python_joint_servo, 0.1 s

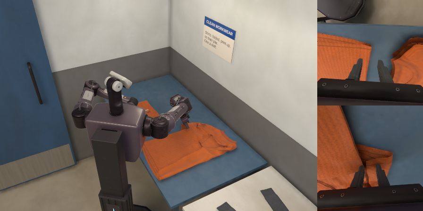R joints 84 21 -122 48 -62 -3 4, 644 -321 831, 16 -30 -94, 88 48 0, 27. L joints 93 17 -112 107 -59 -11 123, 414 -17 896, 14 -16 -98, 81 58 2, 35. Torso joints 770. Base. Camera -1034 -473 2237, 79 18 -58, 21 -98 -1
right.servo_j([1.468, 0.373, -2.123, 0.833, -1.075, -0.045, 0.068])
right.gripper.move(0.027)
left.servo_j([1.624, 0.296, -1.954, 1.861, -1.038, -0.190, 2.144])
left.gripper.move(0.035)
torso.move(0.770)
base.move(0.000, 0.000, 0.000)

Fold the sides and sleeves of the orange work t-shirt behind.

right.servo_j([1.445, 0.356, -2.126, 0.800, -1.058, -0.041, 0.060])
